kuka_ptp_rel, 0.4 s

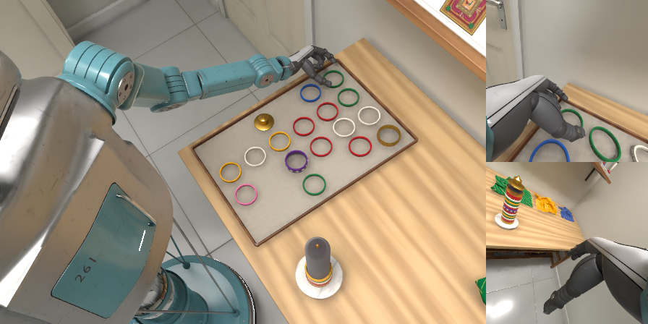R joints 42 48 -26 103 49 -81 20, 527 -316 306, 0 0 -100, 99 15 0, 96, tips 15 -12 123, 21 106 124, 4 106 125. L joints -11 27 39 57 31 -6 68, 284 725 45, 79 12 -60, 15 -99 0, 45, tips 15 -6 125, 15 -87 125, 6 -44 74. Torso joints 438. Base. Camera 536 -84 1119, -31 38 -87, 91 38 -15

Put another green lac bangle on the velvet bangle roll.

L: PTP_REL {A1 0.67, A2 0.80, A3 -1.63, A4 -2.56, A5 0.73, A6 1.84, A7 0.21}
L: GRIP(44.8)
